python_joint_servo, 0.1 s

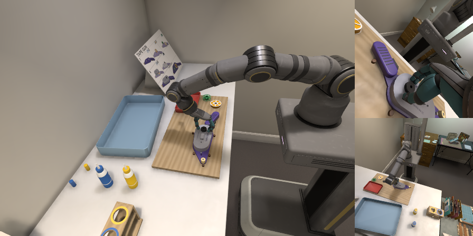R joints -22 68 -32 63 29 95 172, 470 32 58, 0 0 -100, -100 3 0, 33, tips 13 16 105, 18 62 105, 4 62 105. Torso joints 577. Base. Camera 372 649 662, 25 -72 -65, -96 -25 -9
arm.servo_j([-0.384, 1.193, -0.556, 1.094, 0.512, 1.650, 3.001])
arm.gripper.move(0.033)
arm.move_thumb(0.013, 0.016, 0.105)
arm.move_index(0.018, 0.062, 0.105)
arm.move_middle(0.004, 0.062, 0.105)
torso.move(0.577)
base.move(0.000, 0.000, 0.000)

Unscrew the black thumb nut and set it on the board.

arm.servo_j([-0.379, 1.195, -0.555, 1.090, 0.517, 1.649, 3.003])
